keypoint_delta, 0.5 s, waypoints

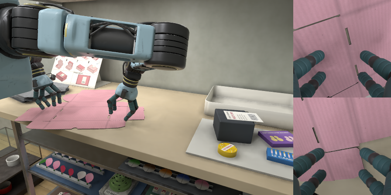R -106 329 755, -31 94 11, 91 33 -24, 50, tips 19 -33 131, 19 33 131, -19 34 131, -19 -33 131. L -436 329 851, 31 95 -12, 92 -32 -24, 50, tips 19 33 131, 19 -33 131, -19 -33 131, -19 33 131. Base. Camera 1223, 0 33 95, 100 -1 0

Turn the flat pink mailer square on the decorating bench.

R443516608564536454585491492t500500500i500500500m500500500r500500500 L527517472439536548418491508t500500501i500500500m500499500r500501500 B500500500
